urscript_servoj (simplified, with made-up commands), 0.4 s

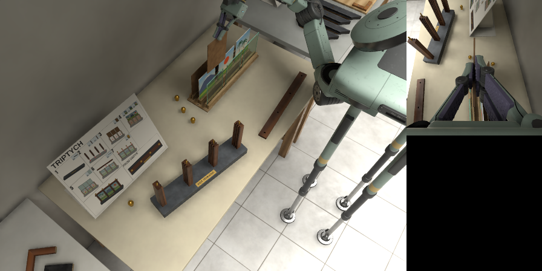R joints 46 111 -54 86 -45 84 -25, 684 174 366, 5 71 -70, 100 -8 0, 2. Torso joints 606. Base. Camera 89 1081 1360, 31 -42 -85, -80 -59 0
servoj([0.8016, 1.9384, -0.9496, 1.5036, -0.7872, 1.4650, -0.4415])
rq_move(250)
set_torso([0.606])
set_base([0.000, 0.000, 0.0000])

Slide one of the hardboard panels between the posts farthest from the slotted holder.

servoj([0.6136, 1.9513, -0.9346, 1.5659, -0.9396, 1.3673, -0.2043])
rq_move(255)
set_torso([0.607])
